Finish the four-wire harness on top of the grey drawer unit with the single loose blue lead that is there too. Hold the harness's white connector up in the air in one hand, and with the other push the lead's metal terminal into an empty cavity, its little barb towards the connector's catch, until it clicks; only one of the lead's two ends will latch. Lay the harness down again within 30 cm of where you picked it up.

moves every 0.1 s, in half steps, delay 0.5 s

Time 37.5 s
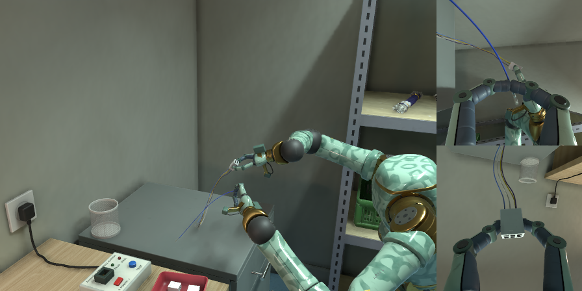C520 R512613526408533519483511402014t500490595i500515596e578611574 L510620499465482592514402486000t500505585i500497585e566654419

R512476481450510513500 L508478491531490496500
R513476480451510512500 L507478493531492496500
R514476483451510512500 L507476496528492496500
R512476481451508512500 L507474501525494496500
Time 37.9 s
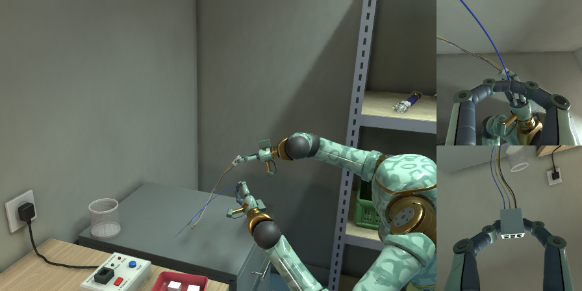C520 R514608522406529517475473407014t500490595i500515596e575614572 L511616496459462583513407464000t500505585i500497585e569660421

R513474480450506513500 L503472508520496496500
R513476480450508513500e489510479 L501470517513496498500
R513476480451508512500 L499468524508496500500
R512476481452506510500 L498470528
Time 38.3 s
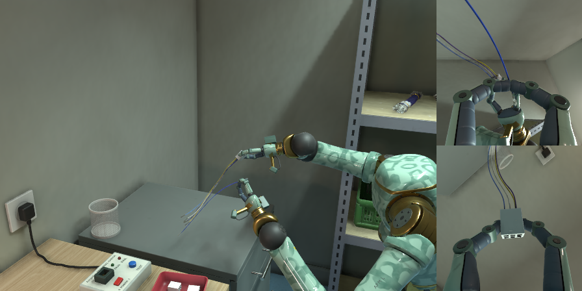C520 R517602517404525514473435429014t500490595i500515596e572617567 L512611494451445567513419443000t500505585i500497585e571666425

R512478484455506510500 L498472528
R511484488468506508500 L498476523
R508488491479504505500 L501484514
R506494497489502503500 L503492508
